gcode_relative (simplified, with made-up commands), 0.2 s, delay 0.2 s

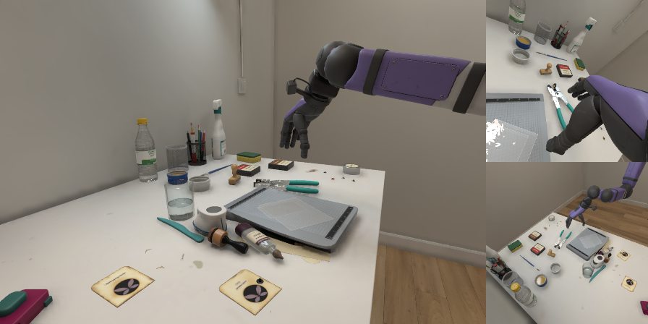R 480 -199 148, 6 4 -100, 71 -70 1, 93, tips 15 -10 122, 21 103 119, 4 105 123, -13 105 119, -28 101 98. Base. Camera 265 449 282, 48 -84 -25, -87 -49 -2

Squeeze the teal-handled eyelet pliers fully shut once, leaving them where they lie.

G91 G1 X-3.7 Y-27.8 Z-20.9 A1.0 B-0.6 C-8.0 S93.1
